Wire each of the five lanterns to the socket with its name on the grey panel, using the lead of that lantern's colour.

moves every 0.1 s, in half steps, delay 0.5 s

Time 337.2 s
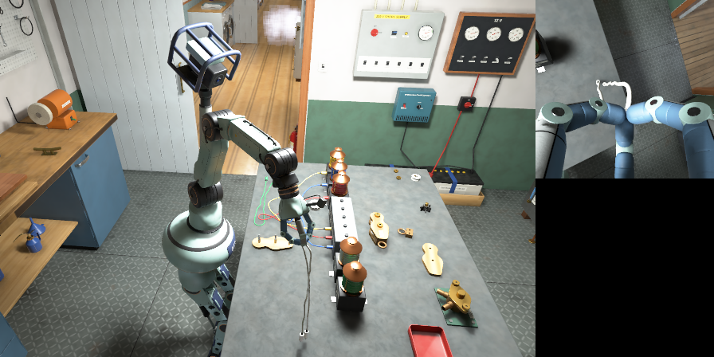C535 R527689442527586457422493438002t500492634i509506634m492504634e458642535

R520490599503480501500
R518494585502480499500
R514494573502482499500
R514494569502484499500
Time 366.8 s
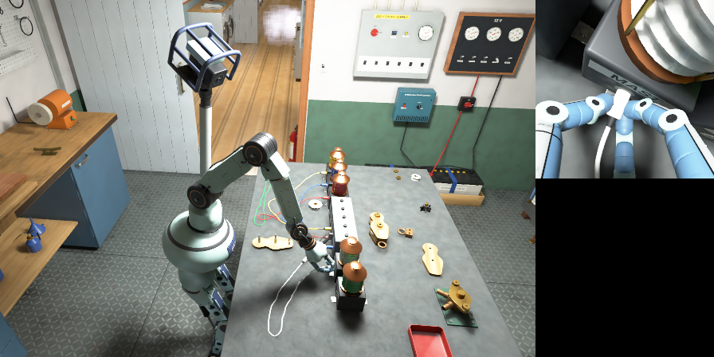C535 R567789504559580492492496400005t500479645i504503645m495503646e494663529

Rt500481498i504502501
Rt500478498
Rt500497501
Rt500507502
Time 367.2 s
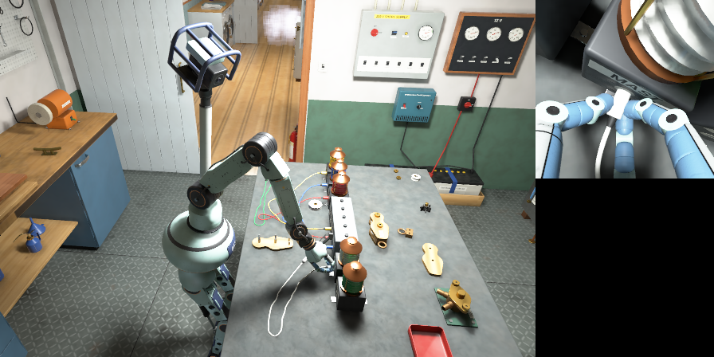C535 R567789504559580492492496400005t500479645i504503645m495503646e494663529

Rt500511503
Rt500508501
Rt500504501
hold
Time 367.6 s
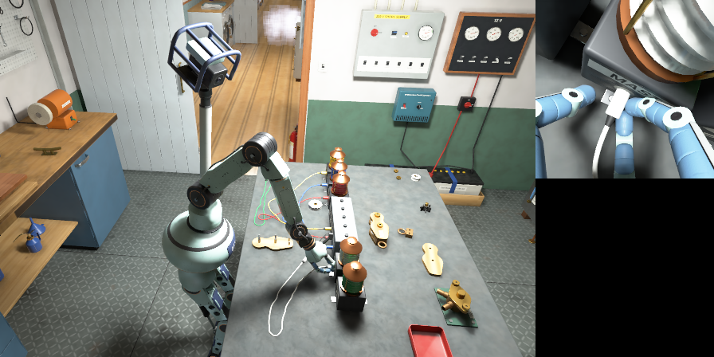C535 R567789504559580492492496400024t500457643i508505646m492504647e494663529

hold
hold
R493486499
R485474496
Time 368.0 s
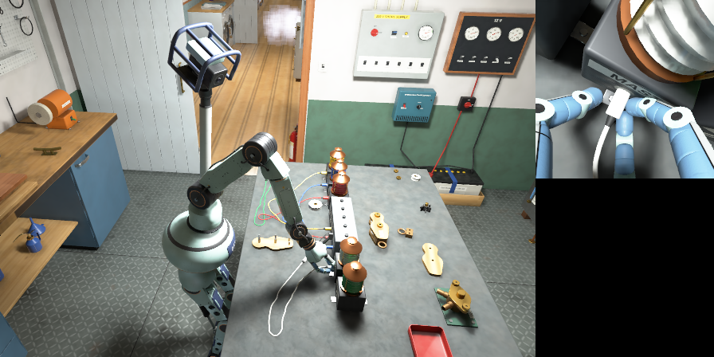C535 R567789504559580492492496400018t500468646i508505646m492504647e494663529

R476468496500496500500
R470468499500490500500
R470472502500478500500t500499500
R469478504500466500500
R466488508499456503500
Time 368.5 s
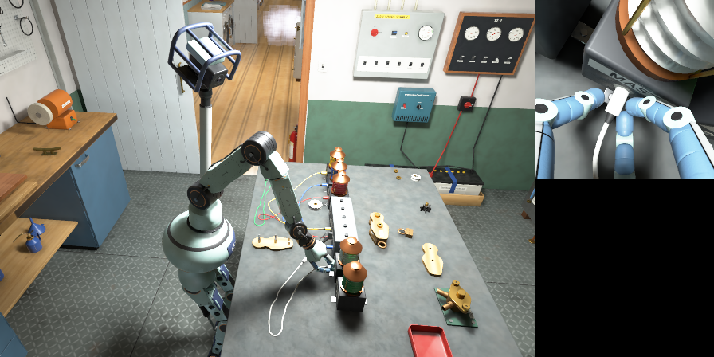C535 R566786504559580492492496400017t500469646i508505646m492504647e493662530

R464496513499450503500
R465502515501446502500
R466506517501446502500
R467508519498444501500
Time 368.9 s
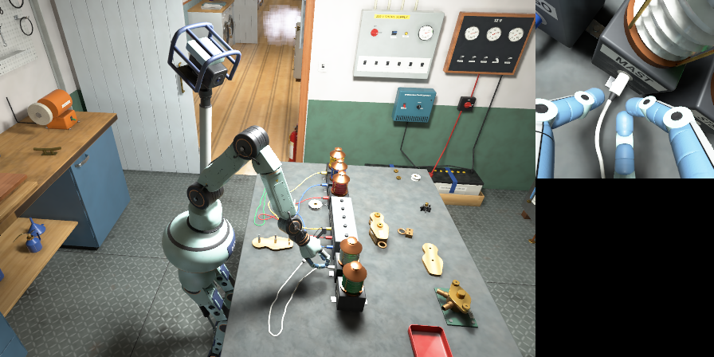C535 R559780504560580499504495400017t500468646i508505646m492504647e486656530

R468510520498444501500
R468512520499448503500
R468512520501456502500
R475510517500468500500
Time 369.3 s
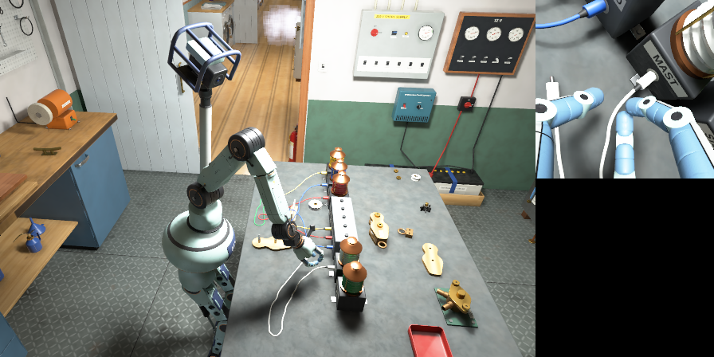C535 R551779508555581520540495409018t500468646i508505646m492504647e483655526

R480508514500478500500
R488504508
hold
hold
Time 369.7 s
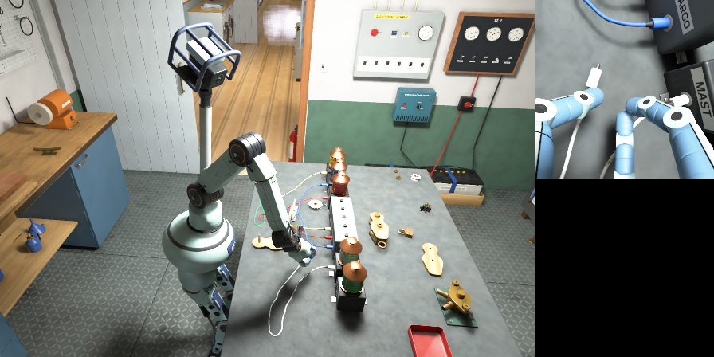C535 R544781512544582537570495429018t500468646i508505646m492504647e483658521

hold
hold
R508510512
R515522522
